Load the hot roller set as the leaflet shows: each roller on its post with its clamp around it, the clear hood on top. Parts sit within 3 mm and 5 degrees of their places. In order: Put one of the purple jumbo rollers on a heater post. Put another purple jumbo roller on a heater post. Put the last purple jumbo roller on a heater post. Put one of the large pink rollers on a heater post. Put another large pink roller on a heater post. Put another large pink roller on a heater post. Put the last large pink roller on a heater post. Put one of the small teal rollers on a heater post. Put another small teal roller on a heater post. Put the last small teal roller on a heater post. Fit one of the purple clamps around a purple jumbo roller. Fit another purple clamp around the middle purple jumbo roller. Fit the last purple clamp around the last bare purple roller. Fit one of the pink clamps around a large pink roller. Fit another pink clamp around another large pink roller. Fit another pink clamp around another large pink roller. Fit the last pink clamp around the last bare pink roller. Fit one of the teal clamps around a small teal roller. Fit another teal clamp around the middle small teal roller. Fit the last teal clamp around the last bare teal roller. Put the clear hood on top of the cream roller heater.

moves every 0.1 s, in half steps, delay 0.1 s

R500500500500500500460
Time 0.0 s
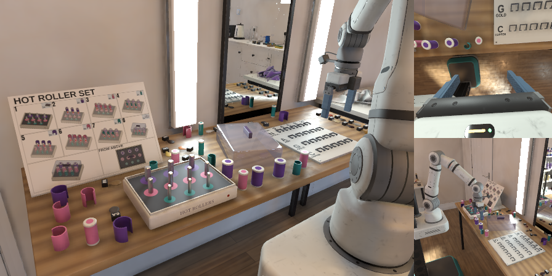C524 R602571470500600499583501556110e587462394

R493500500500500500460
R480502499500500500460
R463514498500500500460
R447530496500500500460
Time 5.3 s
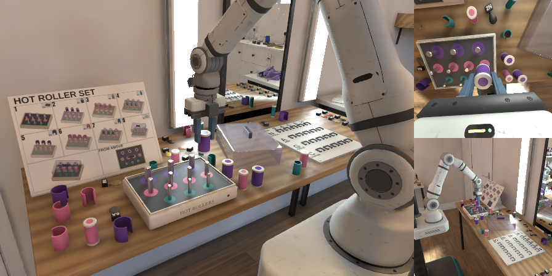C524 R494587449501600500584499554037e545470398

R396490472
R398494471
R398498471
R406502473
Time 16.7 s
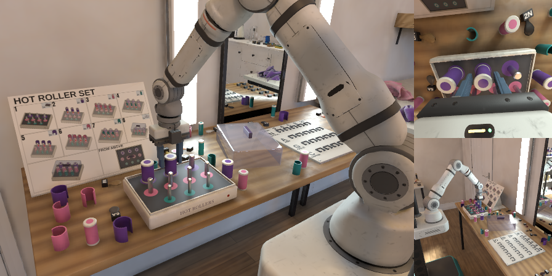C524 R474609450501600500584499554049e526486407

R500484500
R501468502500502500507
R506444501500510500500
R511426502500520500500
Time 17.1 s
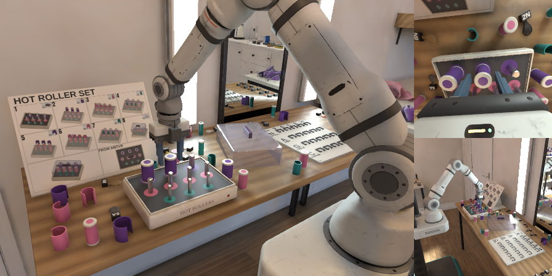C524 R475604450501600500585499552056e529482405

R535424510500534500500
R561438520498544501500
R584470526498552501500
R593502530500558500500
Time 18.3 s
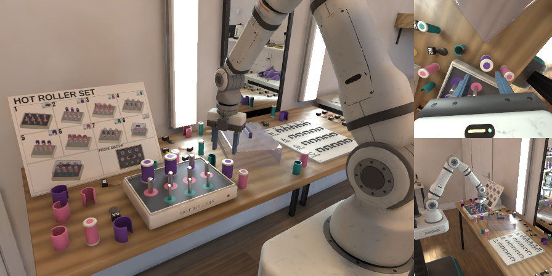C524 R518605463500600500591500458056e550476412

R507516503499506498500
hold
hold
hold
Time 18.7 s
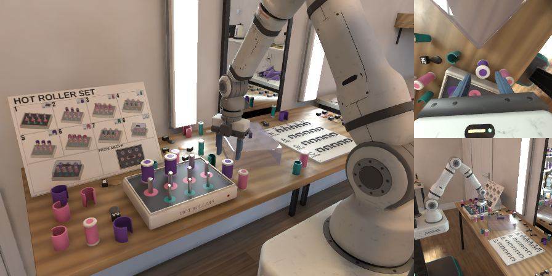C524 R520608464500600499589500454056e550477414

R500516500
R500532500503500501500
R501544502
R500544500
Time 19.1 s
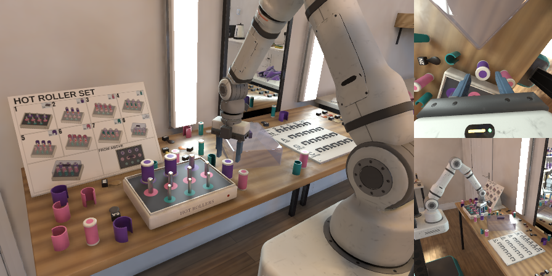C524 R520611464500600500589500454056e549478416

R500536500
R500522500500500500474
R500510500
hold
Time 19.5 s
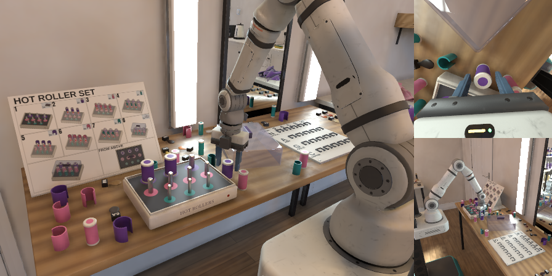C524 R520619464500600500589500454056e546482420

hold
hold
hold
R502496499
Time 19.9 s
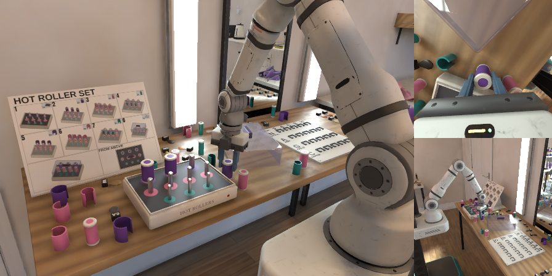C524 R520619464500600500589500454037e546482420

R502484499
R500468500500498500490
R497446499500486500500
R493428497500470500500
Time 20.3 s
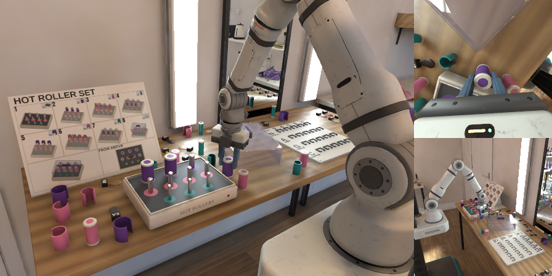C524 R520616464500600500589500454037e547481418

R483414497499454498500
R469412496499440498500
R450424492499434498500
R434438490500432500500
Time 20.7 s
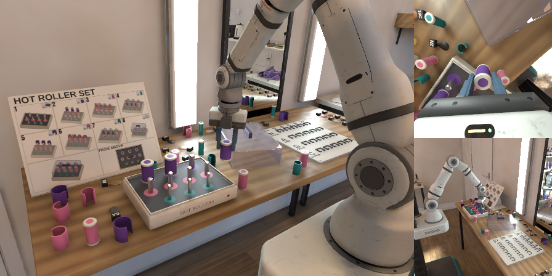C524 R516599463500600500599500485037e551473409

R421456489500434500500
R416472488498438501500
R420488488498448501500
R434500490500460500500
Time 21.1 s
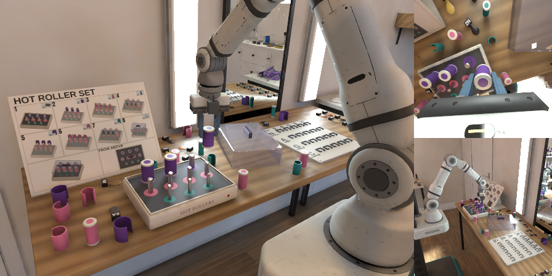C524 R501589461500600500595500533037e547473404

R458512494500472500500
R479520497500482500500
R493516500
hold
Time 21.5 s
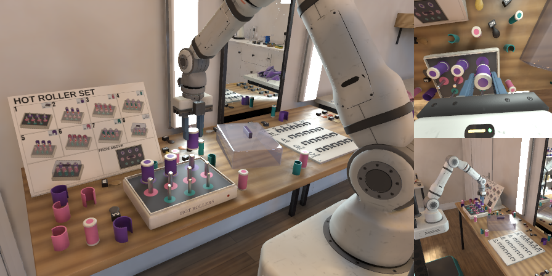C524 R491591460500600499585500553037e541476406

hold
hold
hold
R499512498
R499526498501500502500
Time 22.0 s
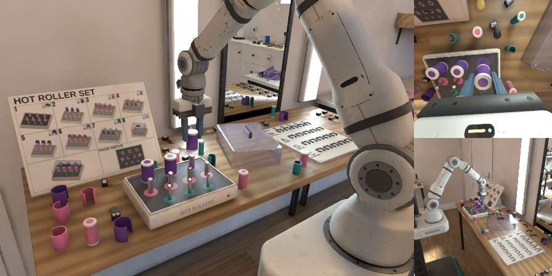C524 R490592460500600500584500554037e540476406

R500532500
R502530499
R502534499
R500540500
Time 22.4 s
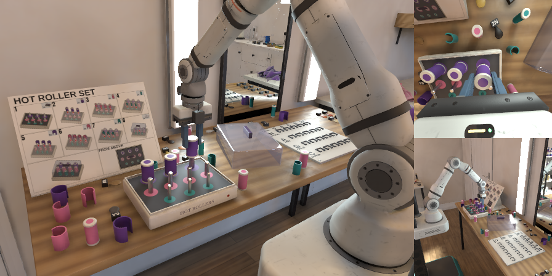C524 R490598460500600500584500554037e539478408

R500542500
R500536500
R500526500
R500518500
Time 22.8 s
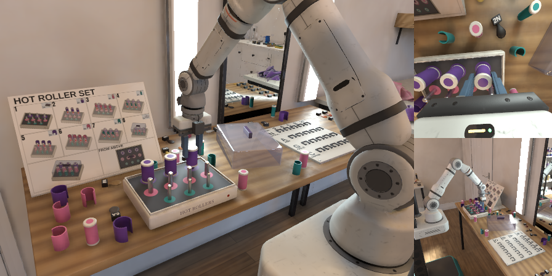C524 R490606460500600500584500554037e536482411

R500508500
hold
hold
R500504500500500500512
hold
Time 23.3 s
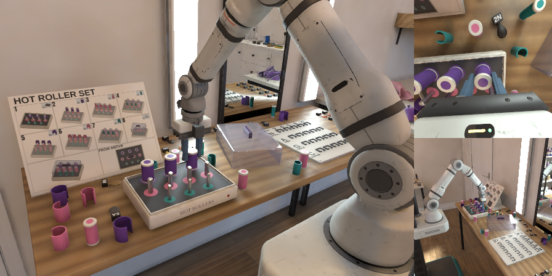C524 R490608460500600500584500554037e535483412

hold
hold
hold
hold
R500492500
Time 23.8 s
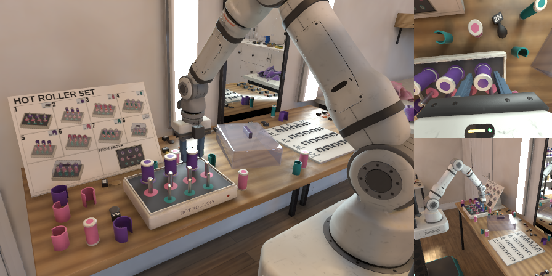C524 R490609460500600500584500554049e535483412

R500478500
R498460504
R492444510
R478446529
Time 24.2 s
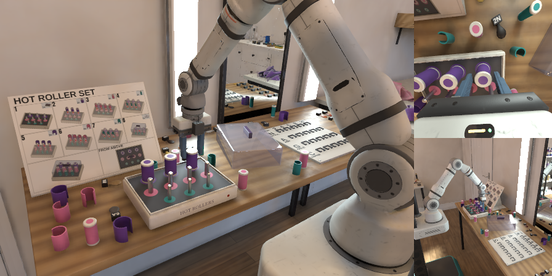C524 R490603460500600500584500554049e537480410

R460462555
R448490570
R445514574
R456530560
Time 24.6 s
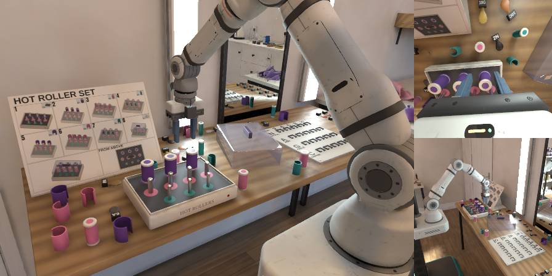C524 R481597472500600500584500554049e532488416

R471544540
R484546520
R494538509
R498524504
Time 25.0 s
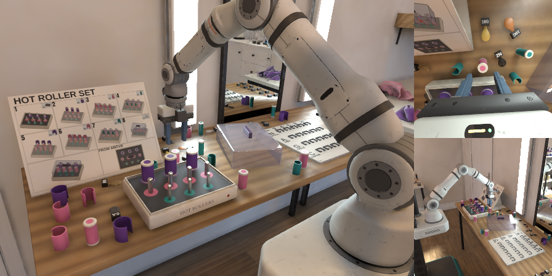C524 R476605479500600499584500554049e528495421

hold
hold
hold
hold
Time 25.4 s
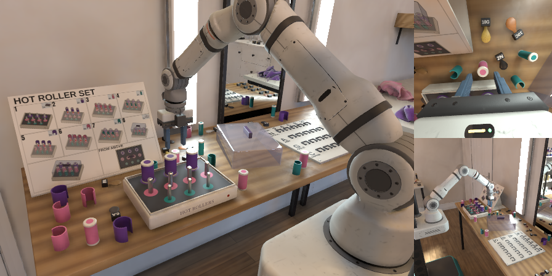C524 R475608480500600500584500554049e527497422

R498516501
R498532501
R498544501
R500544500
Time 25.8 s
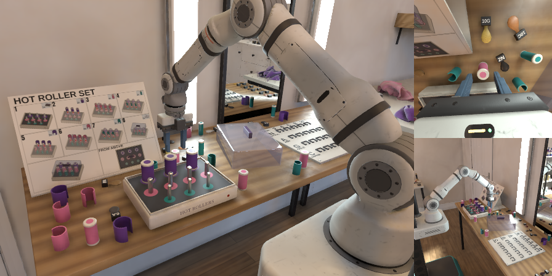C524 R475612480500600500584500554049e526499423

R500536500
R500522500
R500508500
hold
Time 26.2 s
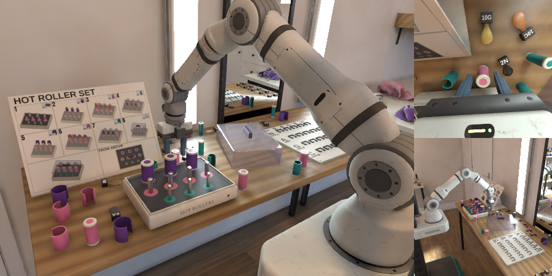C524 R475619480500600500584500554049e524503426

R500500500500500500472
hold
hold
hold
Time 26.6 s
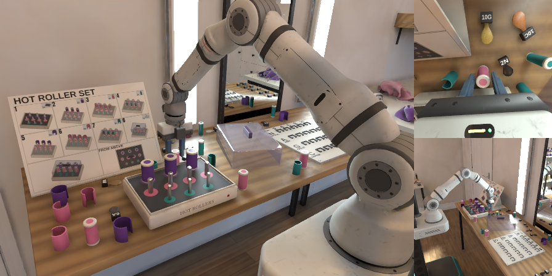C524 R475619480500600500584500554033e524503426

hold
hold
R500496500
R500484500500500500490
R501464497
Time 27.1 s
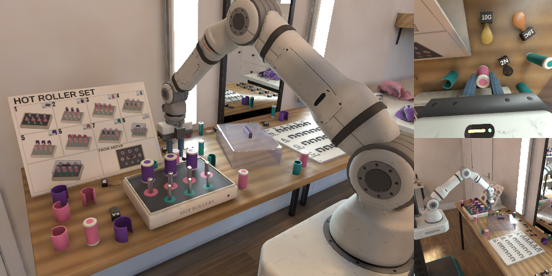C524 R475618480500600500584500554029e524503426

R500438493
R497418485
R494408466
R490410444
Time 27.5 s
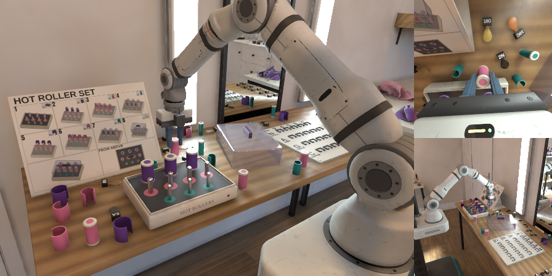C524 R475605478499600500584500554029e527496422

R484420424
R482432414499500498500
R481444405
R479454399
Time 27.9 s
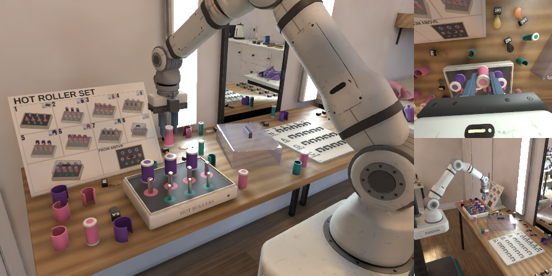C524 R471588462500600500584500554028e530484409

R479462394
R478468393
R479484394
R479502399
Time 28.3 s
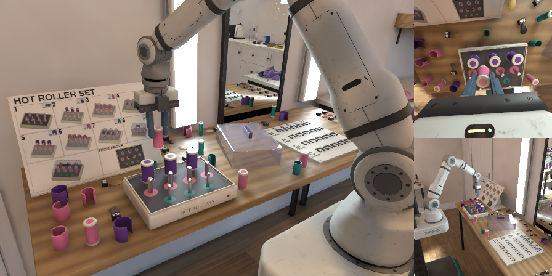C524 R466581437500600500584500554028e533475393

R484528420
R489548447
R495550474
R496538491
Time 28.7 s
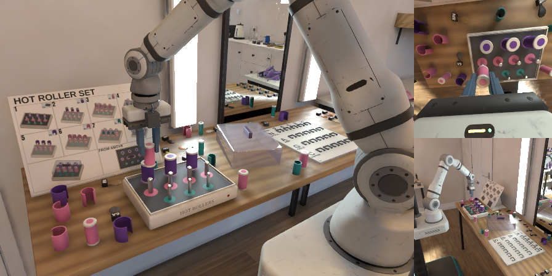C524 R464588425501600500584499554028e531475389

R498518497
R500506500
hold
hold
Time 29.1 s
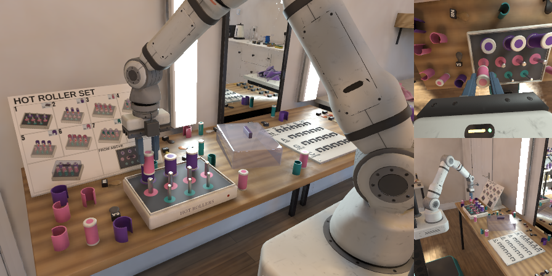C524 R463591424500600500584500554028e529476390

R502514499
R503526501
R501530502
R500530500
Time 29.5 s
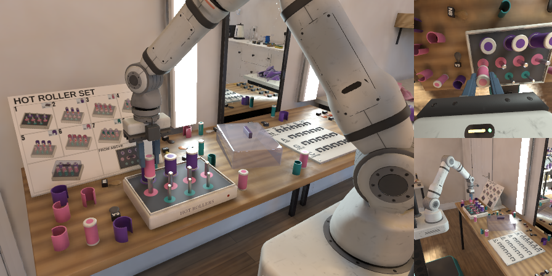C524 R463595424500600500584500554028e527477391

R500536500
R500542500
R500540500
R500534500
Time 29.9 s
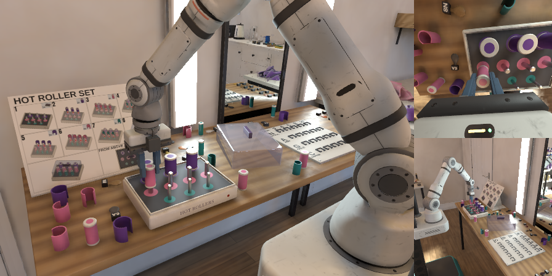C524 R463603424500600500584500554028e524480392

R500526500
R500518500
R502508499
hold
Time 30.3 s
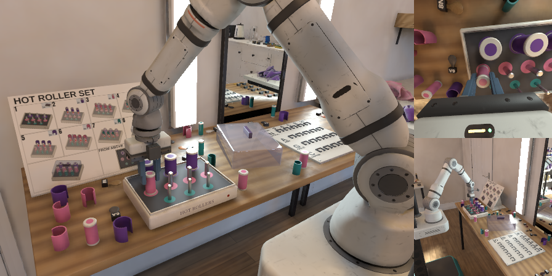C524 R463608424500600500584500554028e521483394

hold
R502504499499500498513
hold
hold
R500504500
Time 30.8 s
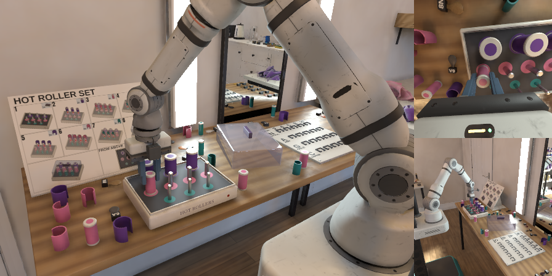C524 R464608424500600500584500554032e521483394

R500498500
R500484500
R500466500500500500507
R498444497500498500500
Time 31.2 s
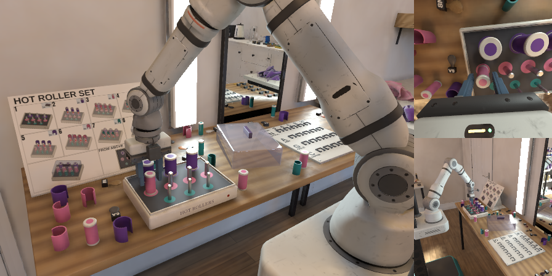C524 R463607424501600500584500554041e521483394

R493428490500494500500
R479426471500492500500
R460436450500488500500
R446470432500486500500
